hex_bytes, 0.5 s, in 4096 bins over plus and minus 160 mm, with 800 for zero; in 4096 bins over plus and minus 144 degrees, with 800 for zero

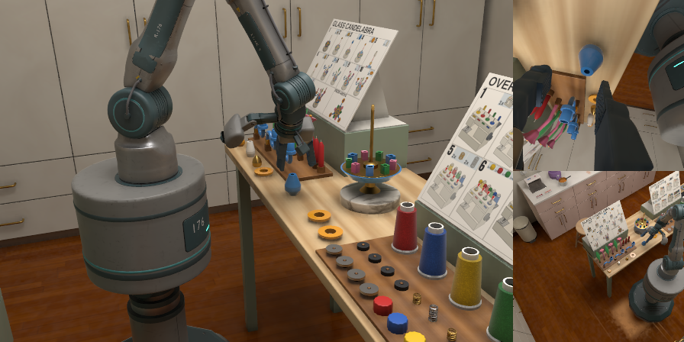R 48 480 1293, -9 86 50, -99 -1 -16, 64. Base. Camera 1330, -2 36 93, 100 5 0

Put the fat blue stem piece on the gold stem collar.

94B7F0A357FF805805694800800800
